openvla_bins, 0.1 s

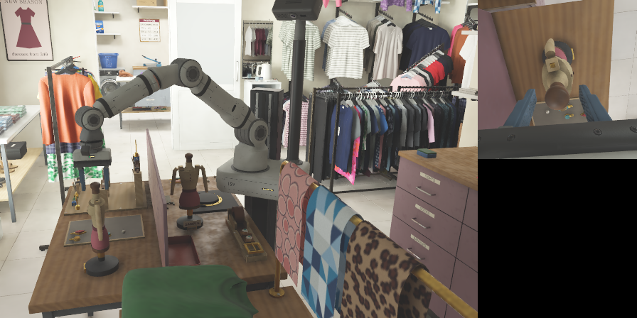R -465 88 1360, -2 96 29, -97 5 -22, 60. Base. Camera 786, 2 -96 -29

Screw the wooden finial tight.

128 118 125 128 128 128 139 128 128 128
